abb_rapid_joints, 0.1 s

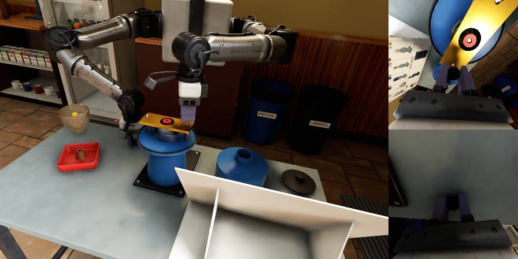R joints 82 44 -114 112 72 -65 -112, 437 -205 16, -1 0 -100, 9 -100 0, 24. L joints 93 10 -90 69 92 -92 156, 606 4 248, 0 0 -100, -99 -11 0, 24. Torso joints 251. Camera 1156 25 552, -84 0 -54, -4 100 6
T_ROB_R: MoveAbsJ [81.9,43.9,-114.4,111.7,72.5,-65.0,-112.4], vmax, fine, tool0;
T_ROB_R: g_MoveTo 23.9;
T_ROB_L: MoveAbsJ [93.0,10.0,-89.5,69.5,92.3,-92.0,155.7], vmax, fine, tool0;
T_ROB_L: g_MoveTo 23.7;
Set_torso [251.3];

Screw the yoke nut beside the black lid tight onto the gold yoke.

T_ROB_R: g_MoveTo 13.5;
T_ROB_L: MoveAbsJ [91.9,10.1,-89.8,69.6,91.5,-91.1,155.7], vmax, fine, tool0;
T_ROB_L: g_MoveTo 13.7;
